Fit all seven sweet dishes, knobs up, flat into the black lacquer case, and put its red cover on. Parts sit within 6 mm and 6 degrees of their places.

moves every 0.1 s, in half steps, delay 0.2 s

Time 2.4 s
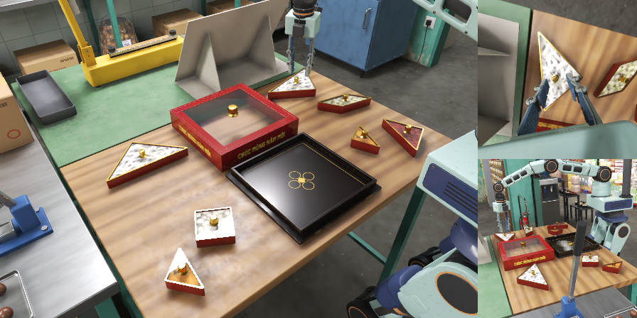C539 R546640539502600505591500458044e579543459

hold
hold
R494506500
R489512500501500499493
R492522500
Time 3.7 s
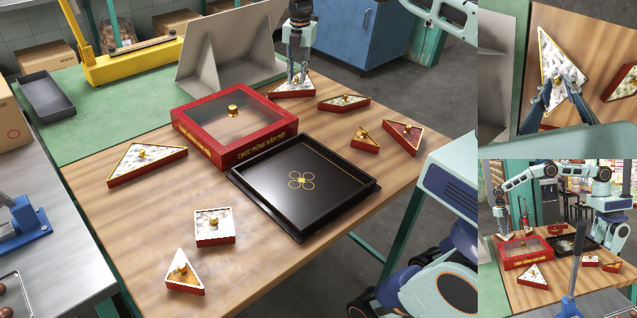C539 R544647539503600506591500458030e578549460

hold
hold
hold
hold
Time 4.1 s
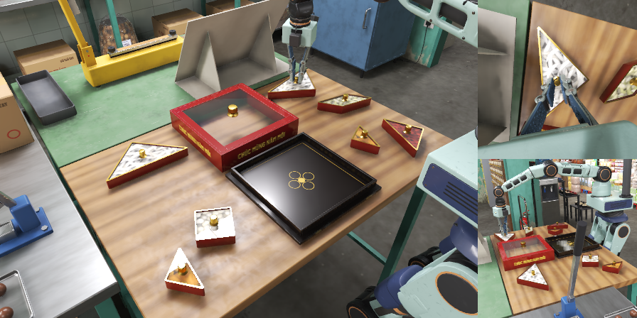C539 R544647539503600506591500458015e578549460

R500498500
R501486499
R501470496500498500500
R500448489500492500500
R499436477500486500500
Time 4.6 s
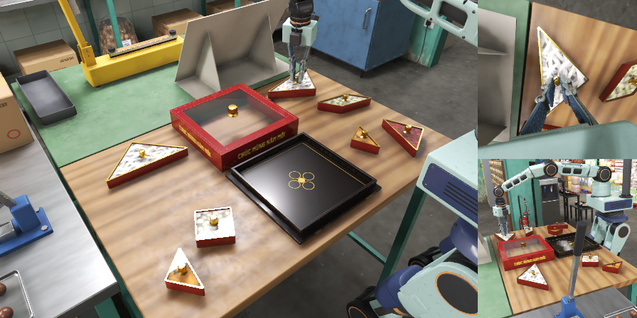C539 R545645539503600506591500458015e578548460

R499434460500476500500
R499444445499466499500
R501460441499462499500
R501474441499464499500
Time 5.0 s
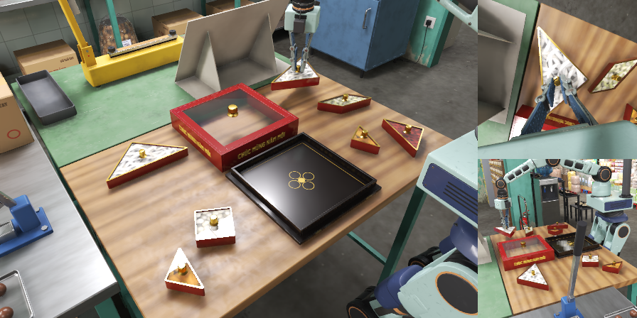C539 R544633532501600507596501472015e578534455

R501482441499464499500
R501488441497464500500
R502494442497464500500
R501496441499464499500
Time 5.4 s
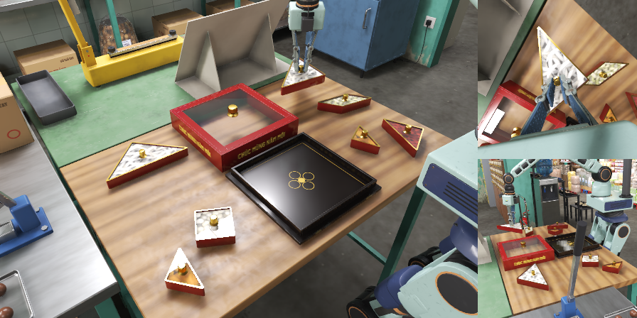C539 R544627519500600507600500500015e580517447

R501496441500464500500
R499498442500462500500
R502498442497462500500
R501498441497464500500
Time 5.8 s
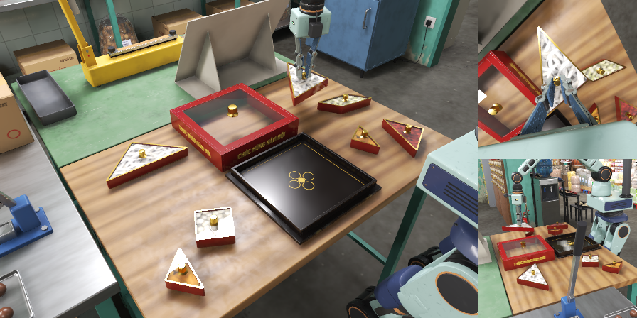C539 R545627506498600507596500528015e583508441

R499498442499464499500
R501498441499464499500
R501498441500464500500
R502498442500464500500
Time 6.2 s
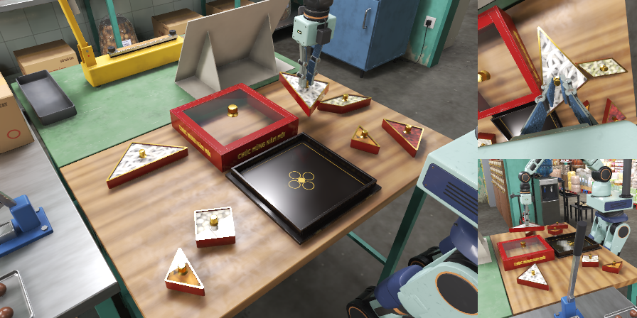C539 R545627493497600506584500554015e586501436

R501498441497464500500
R501500441497464500500
R501498441500464500500
R501498441499464499500
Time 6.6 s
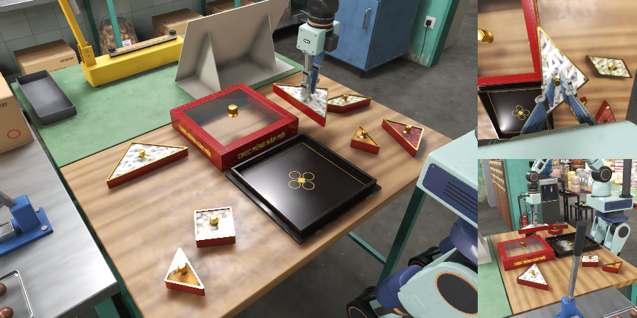C539 R545627480495600504566500575015e589496431

R501498441499464499500
R499500442499464499500
R499498439499462501500
R501498441499462501500
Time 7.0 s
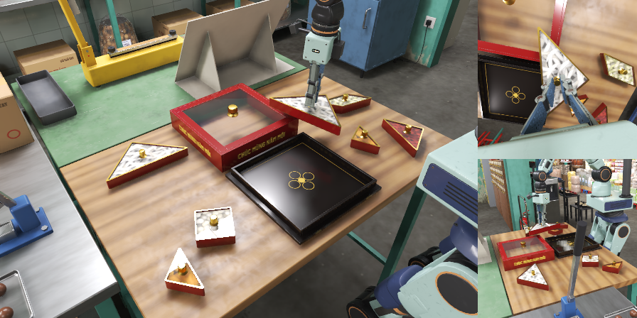C539 R545627467495600503543500590015e592492427

R502498442499464499500
R499498442499464499500
R499500439500462500500
R502498439500464500500
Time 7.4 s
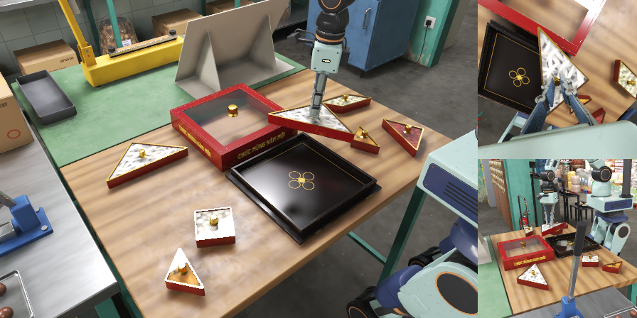C539 R545627454494600501516500599015e594489423

R502498439497464500500
R501498441497464500500
R501500441500462500500
R501500441500462500500
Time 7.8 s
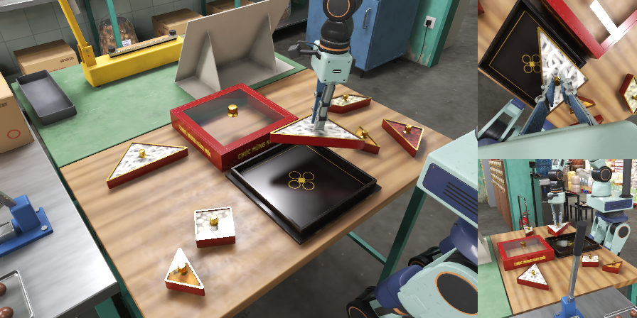C539 R546627440494600499487500599015e596486419

R501498441499464499500
R501498441499464499500
R501502441499464501500
R499504442499464501500
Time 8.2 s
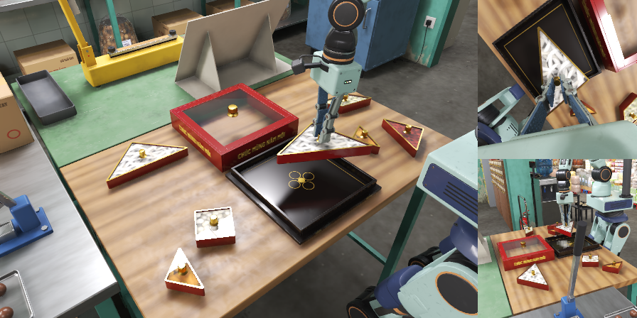C539 R546627427495600498460500592015e597485415

R501506441500462500500
R499508442500464500500
R501512449499470499500
R500516459497476500500
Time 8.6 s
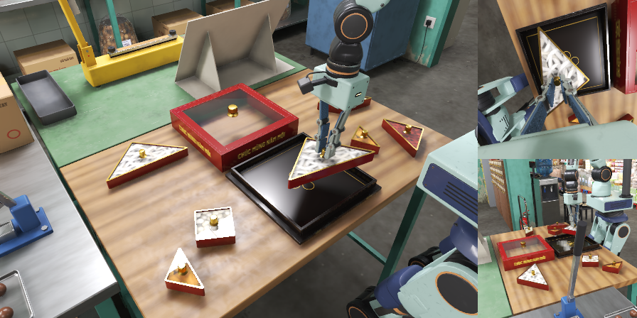C539 R546628414495600496436500577015e596484412

R500520470499482501500
R502522480500488500500
R501516490500494500500
R500512497
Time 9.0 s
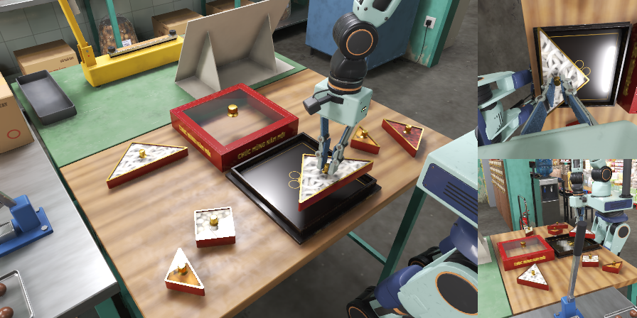C539 R546632406496600495424500565015e592485412

hold
hold
hold
hold
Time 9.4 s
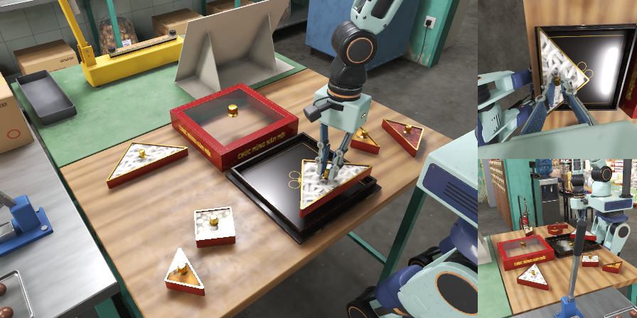C539 R546635405496600495423500563015e589487413

hold
R504502498501498501500
R511508497
R508510497
R503512500
R500518500
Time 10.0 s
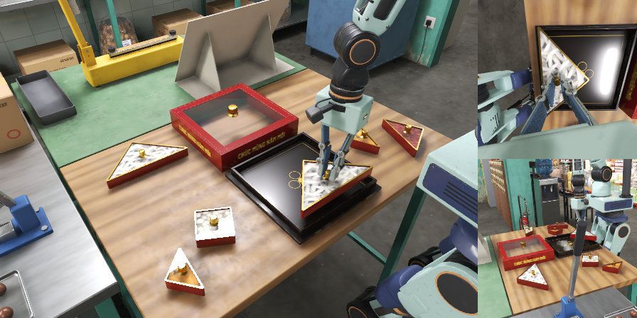C539 R547635405495600496422499563015e588487412

R500524500
R500522500
R500518500
R501518501
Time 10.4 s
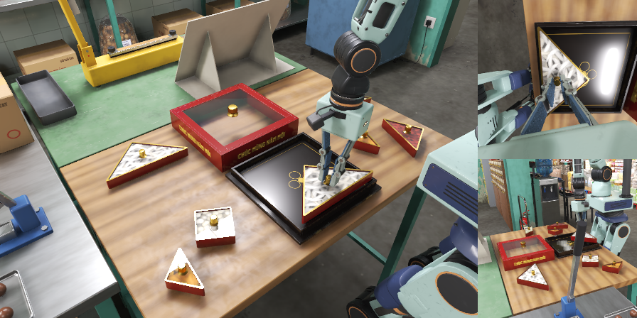C539 R548640405496600495422499563015e584489413

R500516500
R500510500
hold
hold
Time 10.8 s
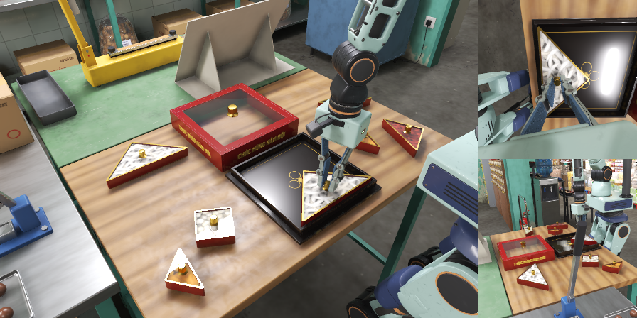C539 R548644405495600495422499563015e580491413

R500500500500500500511
hold
hold
hold
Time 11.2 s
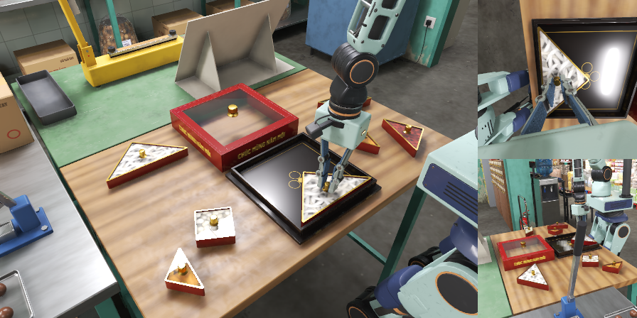C539 R548644405495600495422499563018e579492413

R500494500
R500480500
R493462502500502500518
R482444505499506501500
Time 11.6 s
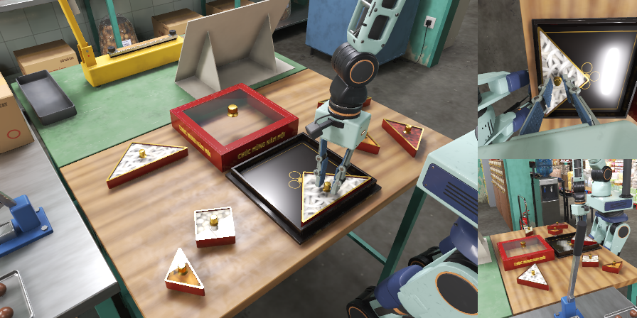C539 R547644405495600495422499563026e580491413

R457446514497512503500
R426468524496522504500
R403488530494528503500
R398498533494530503500
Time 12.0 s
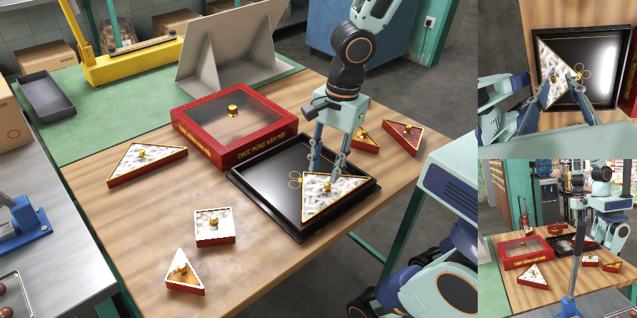C539 R543633407494600495425499566044e589487413

R398500533495532506500
R396500532496532507500
R396500532497530509500
R395500533497530509500
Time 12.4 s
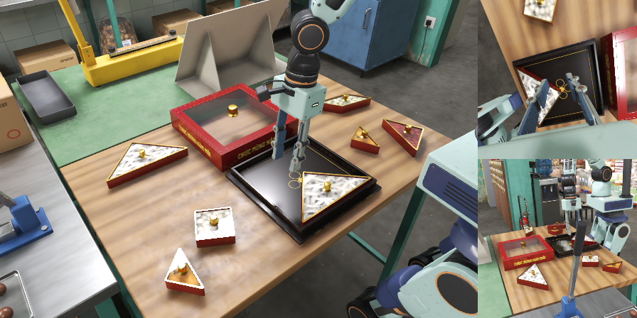C539 R521632413490599493442500582044e581493418

R399500535497532509500
R398500533497532509500
R398500531500530508500
R398500531500530508500
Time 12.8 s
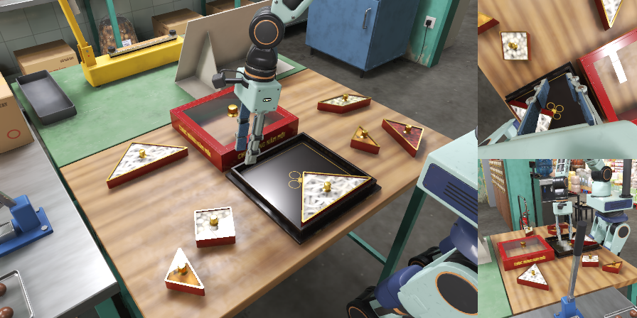C539 R498632421484598493463500593044e571501421

R397500535500530508500
R397500535500532508500
R396500532502532510500
R395500533502530510500
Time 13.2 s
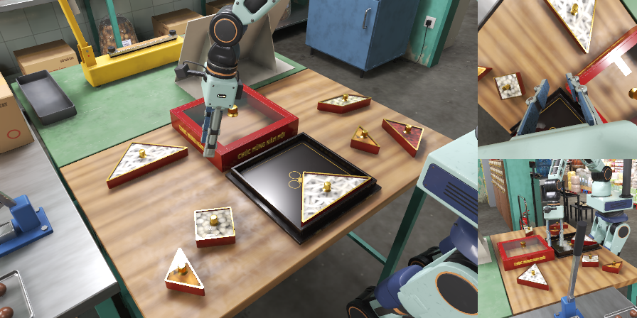C539 R475632428478597497485500599044e560511420

R397502535502530510500
R397506535502532510500
R406512530502530510500
R422520525503524508500
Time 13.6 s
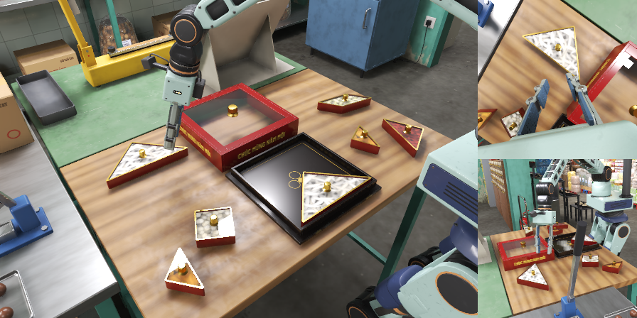C539 R453632435473596502509500600044e549526417

R444524519503516506500
R465526511503510506500
R480522506502506504500
R490514505
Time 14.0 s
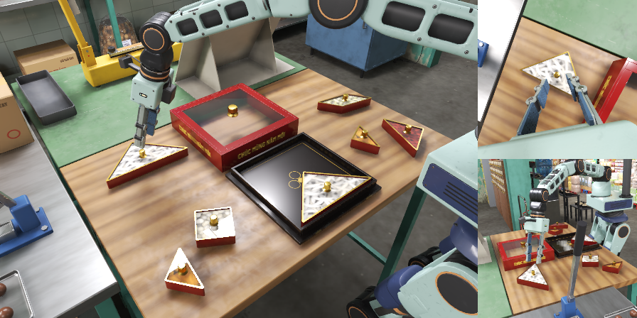C539 R436635441470595508527500596044e540549413

R496510502
hold
hold
hold
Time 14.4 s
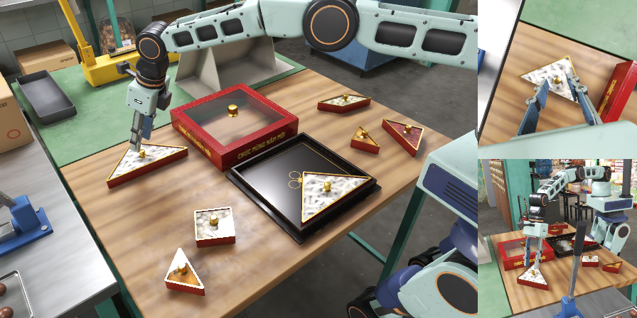C539 R433639442468594509529500596044e538555413

hold
hold
R500520497500500500493
R497536494500500500486
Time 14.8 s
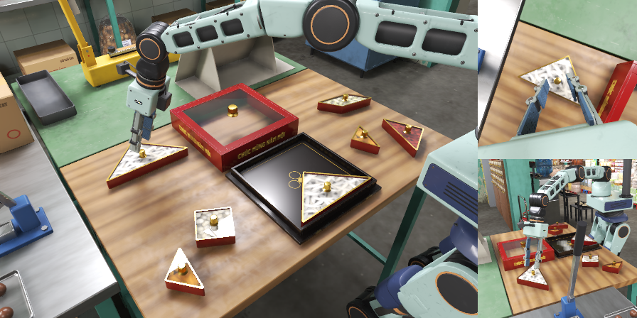C539 R433639442468594510529500596044e538555413

R497536494
R499524499
R500512500
hold
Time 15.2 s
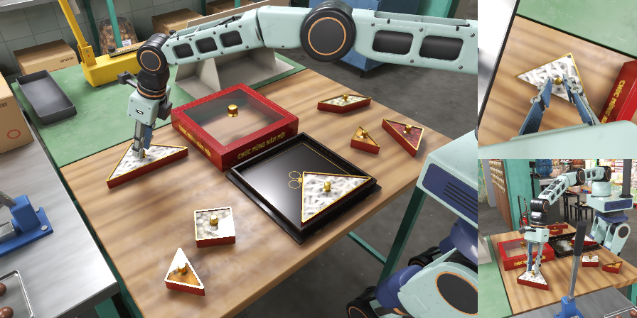C539 R433645441468594509529500596030e538560412

hold
R500498500500500500470
hold
R500500500
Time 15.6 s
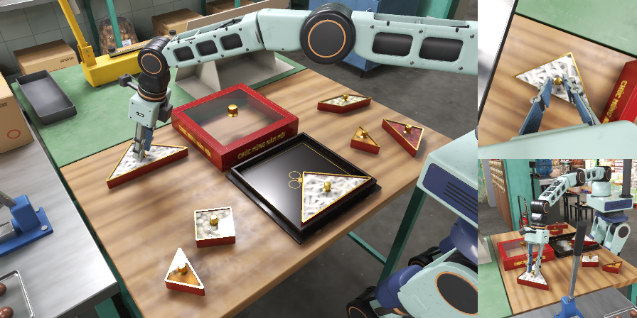C539 R433646441468594510529500596030e538561412

hold
hold
hold
R500498500
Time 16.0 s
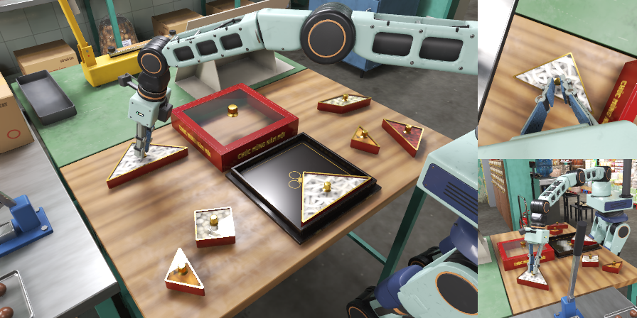C539 R433646441468594510529500596015e538561412

R500486500
R504470498500502500500
R513446495500508500500
R527432489500514500500
R546434480500524500500
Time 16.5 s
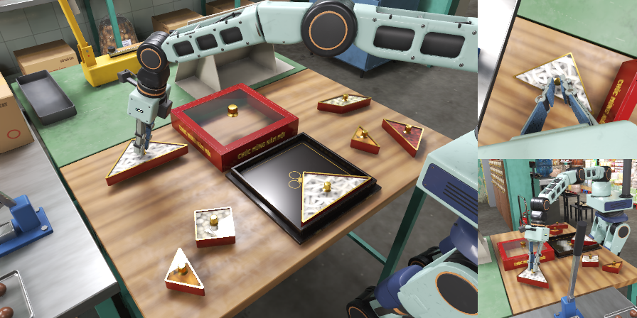C539 R433642441468594510531500595015e538557412

R566444474501534499500
R577462470501538499500
R577478470500538497500
R575490472500538497500
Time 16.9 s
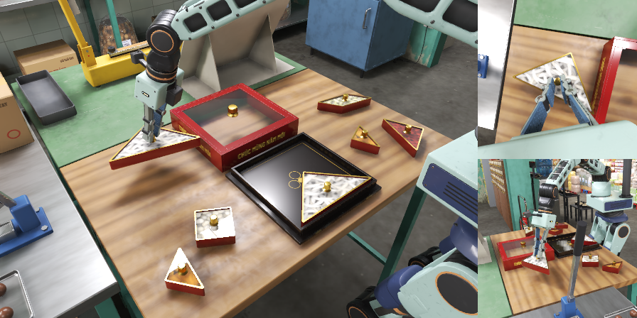C539 R445629436470594517550500587015e543532407

R574494473500538497500
R575498472500538497500
R575500472499538499500
R575500472499538499500
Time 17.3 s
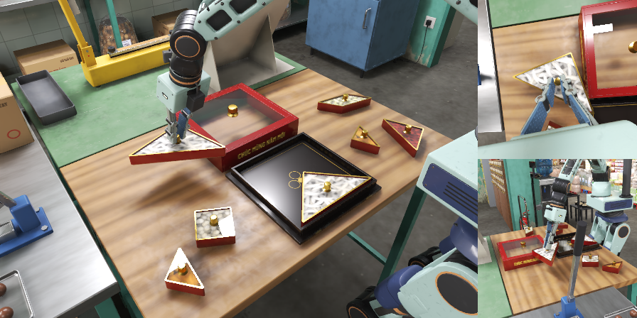C539 R462627430476594524573500569015e549516395

R574500470501538499500
R574500470501538499500
R574500470500538497500
R575498472500538497500
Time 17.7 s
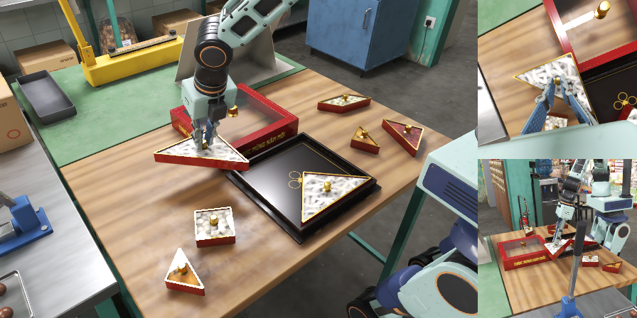C539 R478628424484594530589501545015e554508384

R575500472500538497500
R575498469501538499500
R574498470501538499500
R574500470500538500500
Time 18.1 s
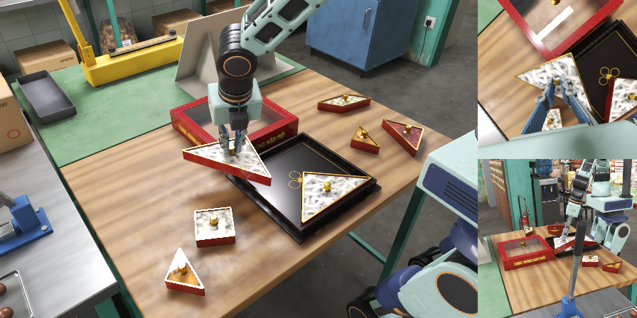C539 R495627418494594533598500517015e559503374

R573502472499538499500
R564504475500532497500
R553504481500526497500
R538506486500520500500
